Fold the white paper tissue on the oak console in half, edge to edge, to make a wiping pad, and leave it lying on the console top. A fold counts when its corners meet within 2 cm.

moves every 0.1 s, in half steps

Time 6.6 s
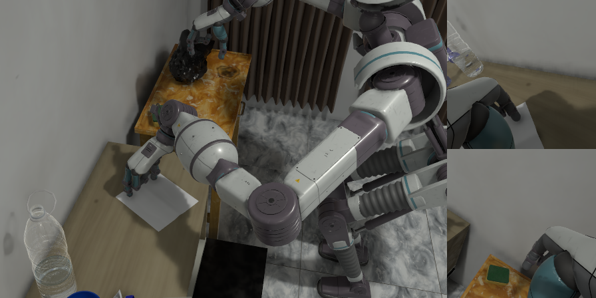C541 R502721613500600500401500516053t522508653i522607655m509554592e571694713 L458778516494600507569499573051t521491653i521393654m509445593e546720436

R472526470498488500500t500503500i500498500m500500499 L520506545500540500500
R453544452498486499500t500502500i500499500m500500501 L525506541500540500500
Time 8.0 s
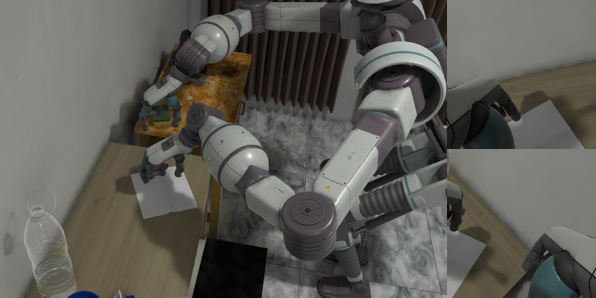C541 R467760558503600492404501473050t522510653i522606655m509554593e544716675 L474769513497600509595500532052t521491653i521393655m509445593e561709419

R484550399496486501500e472530424 L533498405
R496546396496492501500e474528422 L532502407500500498500
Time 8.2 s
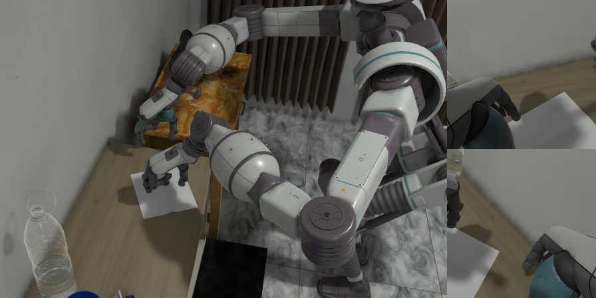C541 R466765547504600491405501469050t522510653i522606655m509554593e540718667 L477769503497600509595500532052t521491653i521393655m509445593e570705413

R505542400e478526421 L529504418
R511530415 L518504450
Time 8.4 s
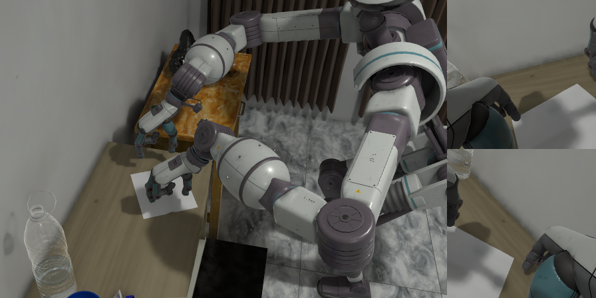C541 R467769537504600491405501468050t522510653i522606655m509554593e538721658 L480770495498600509595499532052t521491653i521393654m509445593e578702408

R511518439
R509512469
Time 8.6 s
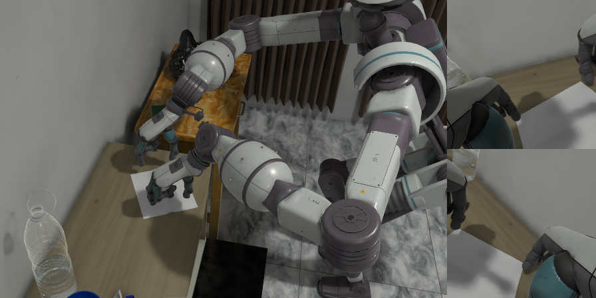C541 R468771531503600491405500468050t522510653i522606655m509554593e537723653 L481770494498600509595499532052t521491653i521393654m509445593e580700407

hold
R500500500
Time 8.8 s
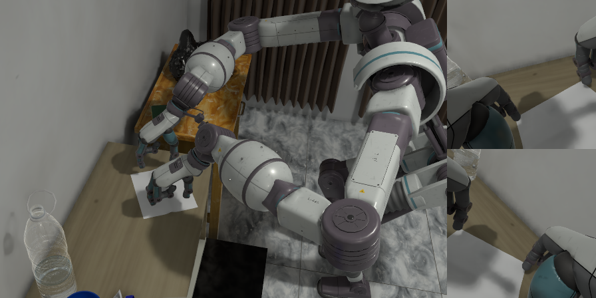C541 R468771531503600491405500468050t522510653i522606655m509554593e536723652 L481770494498600509595499532052t521491653i521393654m509445593e580700407

L500500500
R500500500
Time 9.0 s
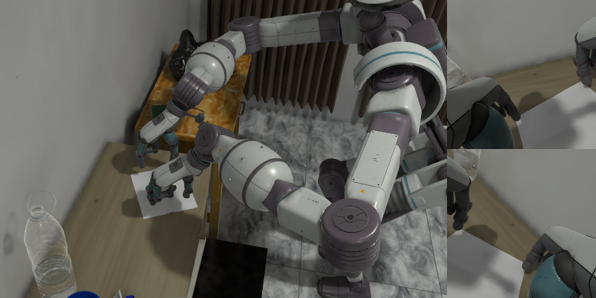C541 R468771531503600491405500468050t522510653i522606655m509554593e537724652 L481770494498600509595499532052t521491653i521393654m509445593e580700407

hold
R500506498 L500506500
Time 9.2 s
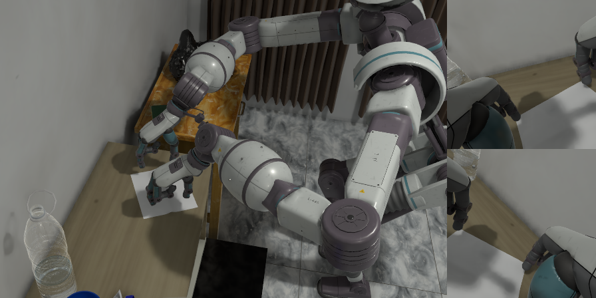C541 R468771531503600491405500468050t522510653i522606655m509554593e537724652 L481770494498600509595499532052t521491653i521393654m509445593e580700407

R497516497500498500500 L500516498500498500500
R495524495500496500500 L500526498
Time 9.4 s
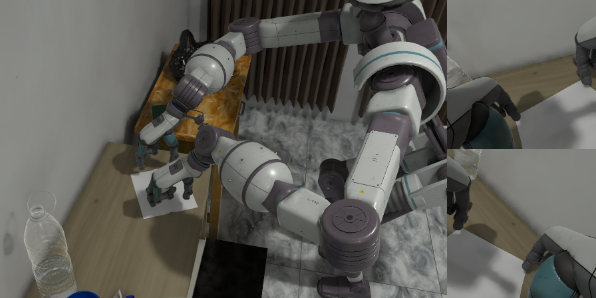C541 R468773531503600491405500467050t522510653i522606655m509554593e537724651 L481772494498600509595499533052t521491653i521393654m509445593e580701407

R495528495 L500532498500498500500
R497526497 L500530500
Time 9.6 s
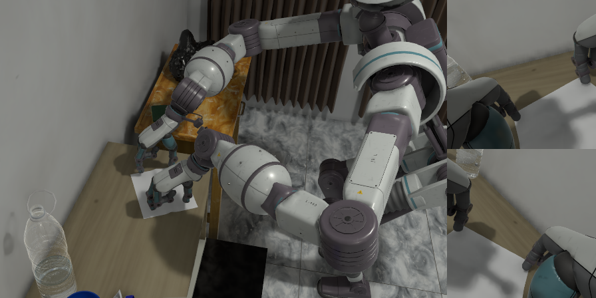C541 R467776530503600491406500467050t522510653i522606655m509554593e537726651 L481775494498600509594499533052t521491653i521393654m509445593e579702408

R500524498e501506498 L500524500
R500518500 L500518500
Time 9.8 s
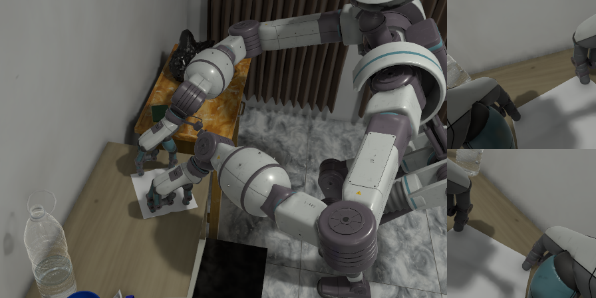C541 R467778530503600491406500467050t522510653i522606655m509554593e537727650 L480777494498600509594499533052t521491653i521393654m509445593e579703408

R500514500 L500516500
R500510500 L500512500
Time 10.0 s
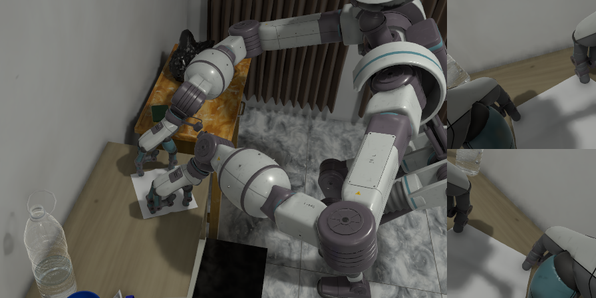C541 R467778530503600491406500467050t522510653i522606655m509554593e537727650 L480778494497600509594499533052t521491653i521393654m509445593e579703408

Rt499500500
Ri500501500
Rt500499500 Li500501500
hold
Rt500504500i500497500 Lt500496500i500504500
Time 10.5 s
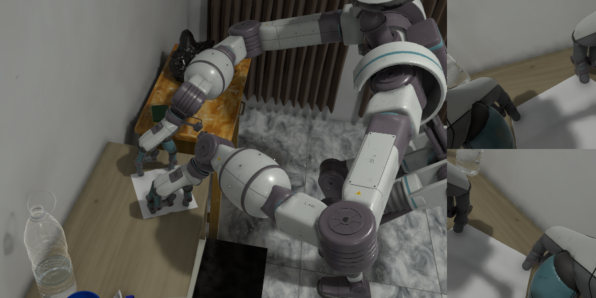C541 R467778530503599491406500467050t521510653i522606655m509554593e537727650 L480778494497600509594500533051t521491653i521393654m509445593e579703408

R500506500t500506500i500495500 L500506500t500495500i500506500
R500504500
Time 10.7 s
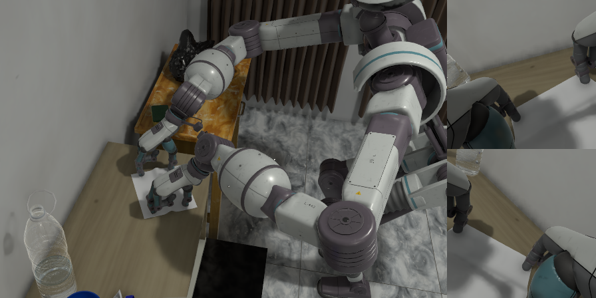C541 R467778530503600491406500467047t521512653i521604655m509554593e537727650 L480778494497600509594500533048t521489653i521395654m509445593e579703408

Rt500506500i500495500 L500506500500500500500t500495500i500506500
Rt500505500i500495500 Lt500495500i500506500
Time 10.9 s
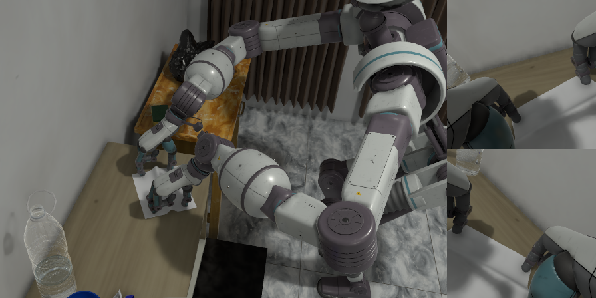C541 R467778530503600491406500467043t521514653i521602655m509554593e537727650 L480778494497600509594500533046t521488653i521398654m509445593e579703408

Rt500505500i500495500 Li500506500
Ri500495500 Lt500495500i500505500
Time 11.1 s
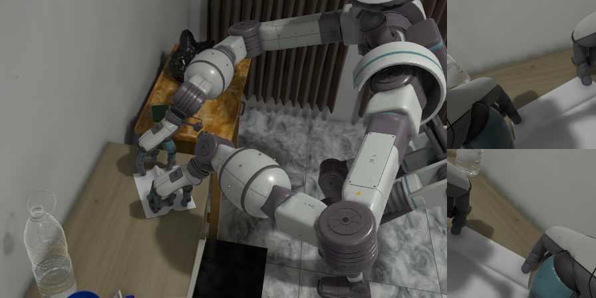C541 R467778530503600491406500467040t521516653i521599655m509554593e537727650 L480778494497600509594500533043t521486653i521401654m509445593e579703408

Rt500504500i500495500 Lt500495500i500505500
Rt500504500i500495500 Li500505500
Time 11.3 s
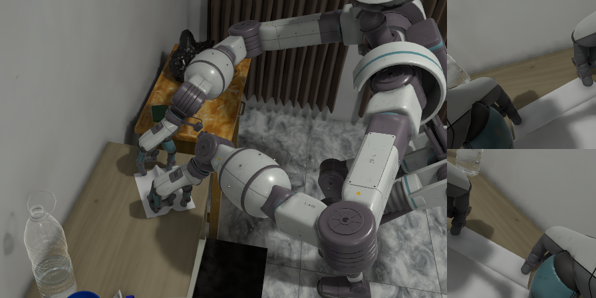C541 R467778530503600491406500467037t521518653i521596655m509554593e537727650 L480778494497600509594500533040t521485653i521403654m509445593e579703408

Rt500504500i500495500 L501506498t500495500
Rt500504500i501495500 Lt500495500i500505500
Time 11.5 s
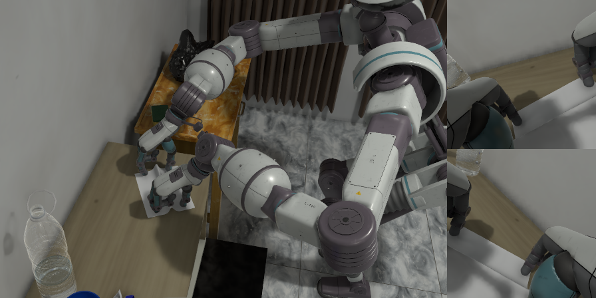C541 R467778530503599491406500467034t521520653i521594655m509554593e537727650 L480778494497600509594500533037t521483653i521405654m509445593e579703408

Rt500504500i501495500
Rt500504500i501495500 L500506500t500496500i500505500
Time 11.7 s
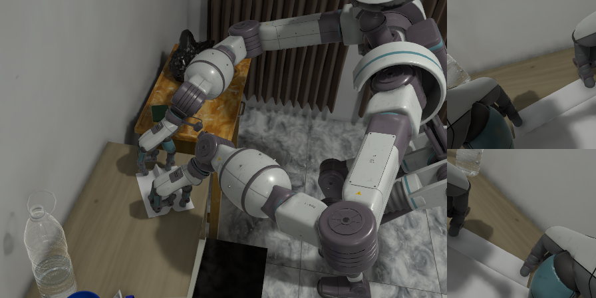C541 R467778530503599491406500467031t521521653i522591655m509554593e537727650 L480778494497600509594500533035t521481653i521406654m509445593e579703408

Rt500504500i500495500 Lt500496500
Rt500504500i500495500 Lt500496500i500505500
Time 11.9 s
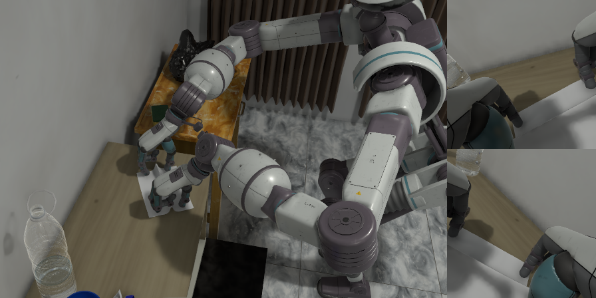C541 R467778530503599491406500467028t521523653i522589655m509554593e537727650 L480778494497600509594500533032t521480653i522408655m509445593e579703408

Rt500504500i500495500 Lt500496500
Rt500504500i500495500 Lt500495500i500505500
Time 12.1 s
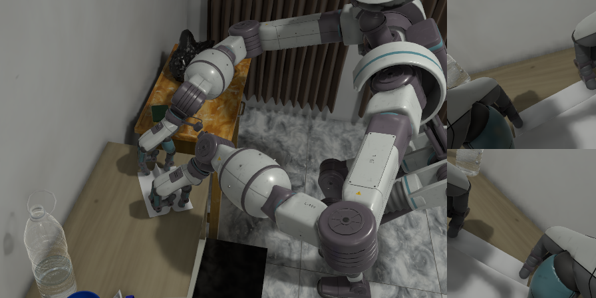C541 R467778530503599490406500467025t521525653i522586655m509554593e537727650 L480778494497600509594500533030t521478653i522410655m509445593e579703408

Rt500504500i501495500 Li500505500
Rt500505500i501495500 Lt500495500
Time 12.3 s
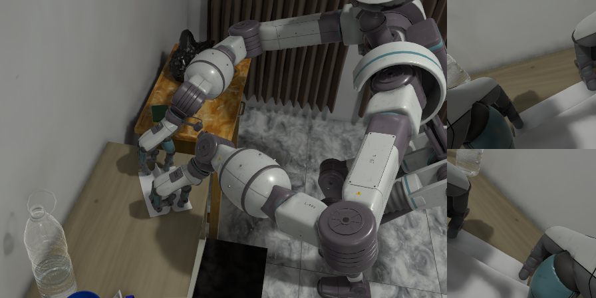C541 R467778530503599490406500467022t522527653i523583655m509554593e537727650 L480778494497600509594500533027t521476653i522412655m509445593e579703408

R500504502t500505500i501495500 Lt500495500i500505500
R500500502t500505500i500495500 Li501506500
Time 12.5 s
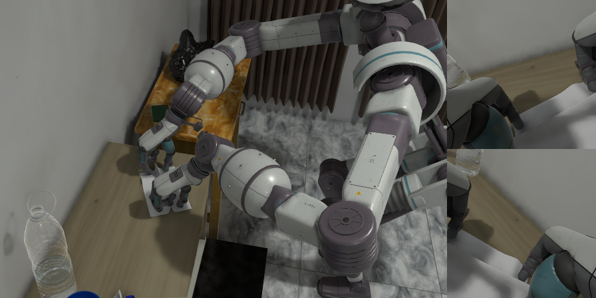C541 R467778530503600491406500467018t522529653i523581655m509554593e537727650 L480778494497600509594500533023t521473653i522413655m509445593e579703408

R500496500t500505500i500495500 L502504500t500495500
R500494500t499505500i500495500 L502500500t500495500i501506500
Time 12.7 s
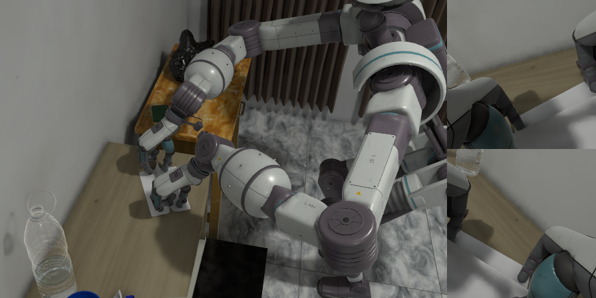C541 R467778530503600491406500467013t522532653i523578655m509554593e537727650 L480778494497600509594500533019t521471653i523416655m509445593e579703408

Rt500505500i501495500 L502496500t500495500i501506500
R498498500t500505500i501495500 L500496500t500495500i500506500
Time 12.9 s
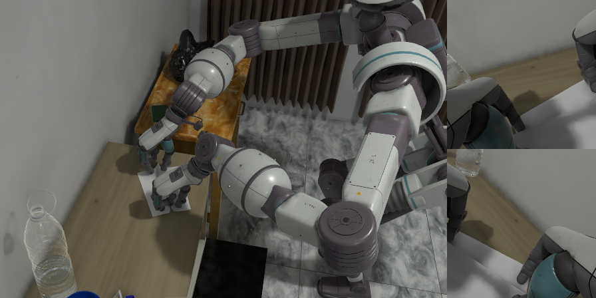C541 R467777530503600491406500467009t521535653i524574655m509554593e537727650 L481778494497600509594500533015t521468653i523420655m509445593e579703408

Rt500505500i501495500 L500496500t500495500i500506500
Rt500505500i501495500 Lt500495500i501506500
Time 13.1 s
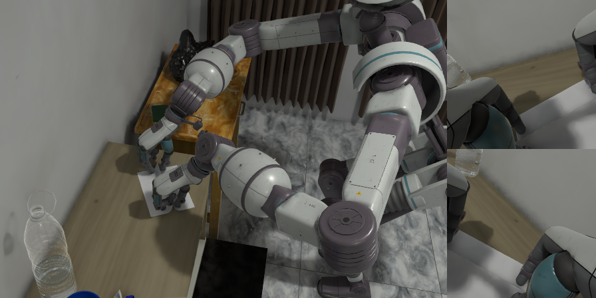C541 R467777530503600491406500467004t522538653i524572655m509554593e537726650 L481777494497600509594500533010t521465653i524424655m509445593e579703408

Rt500505500i501495500 L500498500t500495500i501506500
Rt500505500i500495500 Lt500495500i501506500
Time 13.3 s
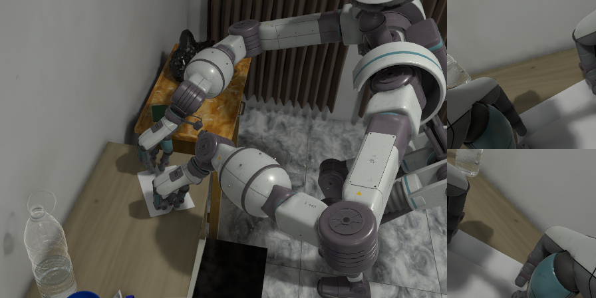C541 R467777530503600491406500467000t522541653i525569655m509554593e537726650 L481777494497600509594500533005t522462653i524427655m509445593e579703408

Rt500505500i500495500 Lt500495500i501506500
Rt499505500i500495499 Lt500495500i501506500
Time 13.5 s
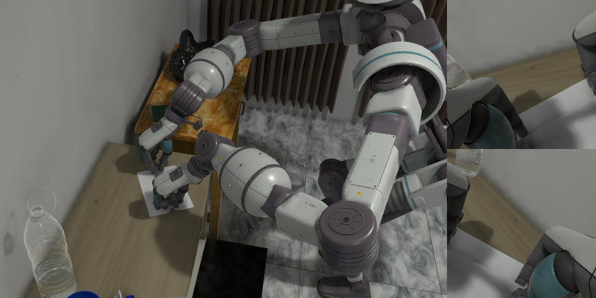C541 R467777530503600491406500467000t522544653i525566655m509554593e537726650 L481777494497600509594500533000t522459653i525431655m509445593e579703408

Rt500505500i501494499 Lt500495500i501506500
Rt500505500 Lt500495500i501506499
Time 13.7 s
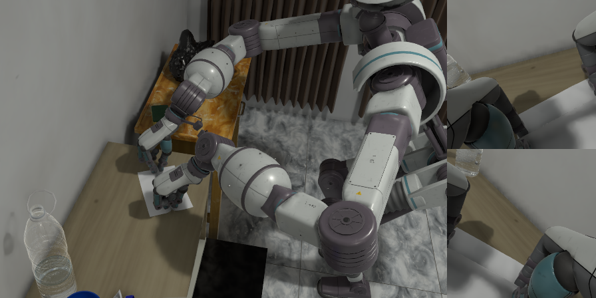C541 R467777530503600491406500467000t521545654i525565655m509554593e537726650 L481777494497600509594500533000t522456654i525434656m509445593e579703408

Rt500506500 Lt500495500i501506499
Rt500505499 Lt500494500i500504499
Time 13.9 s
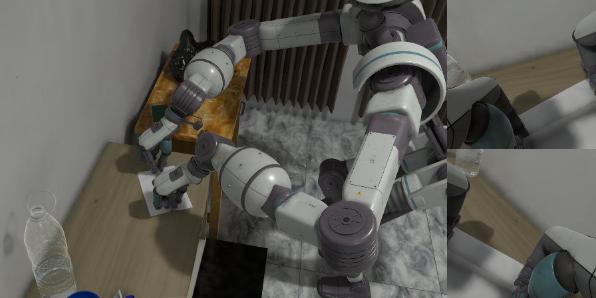C541 R467777530503600491406500467000t521545655i525564655m509554593e537726650 L481777494497600509594500533000t522455654i526436655m509445593e579703408

Rt500510497i501491497m500500498 Lt500493499
Rt501515495i502486495m500499496 Lt500496499i500501500
